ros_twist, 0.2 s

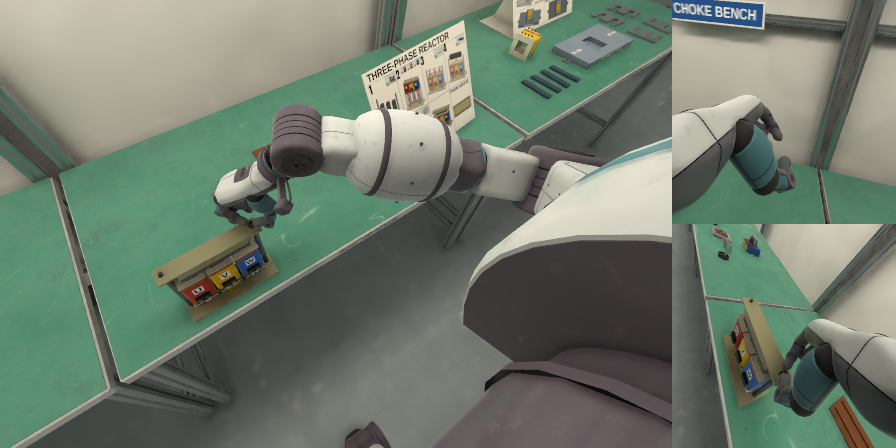R 538 -118 932, 0 0 -100, 72 70 0, 2, tips 25 42 134, 27 74 136, 9 56 86. L 758 480 1144, 52 -52 -67, -84 -43 -32, 18, tips 24 -31 134, 25 -86 135, 8 -54 93. Base. Camera 128 -41 1500, 45 -32 -83, -58 -82 0

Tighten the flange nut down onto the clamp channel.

right_twist: {linear: {x: 0.000, y: 0.000, z: 0.000}, angular: {x: 0.00, y: 0.00, z: 0.00}}
right_gripper: {position: 0.004}
right_thumb: {thumb_x: -0.036, thumb_y: 0.009, thumb_z: 0.001}
right_index: {index_x: 0.028, index_y: -0.007, index_z: -0.001}
right_middle: {middle_x: 0.000, middle_y: 0.000, middle_z: 0.000}
left_twist: {linear: {x: 0.000, y: 0.000, z: 0.000}, angular: {x: 0.00, y: 0.00, z: 0.00}}
left_gripper: {position: 0.018}
left_thumb: {thumb_x: 0.000, thumb_y: 0.000, thumb_z: 0.000}
left_index: {index_x: 0.000, index_y: 0.000, index_z: 0.000}
left_middle: {middle_x: 0.000, middle_y: 0.000, middle_z: 0.000}
cmd_vel: {linear: {x: 0.000, y: 0.000}, angular: {z: 0.00}}
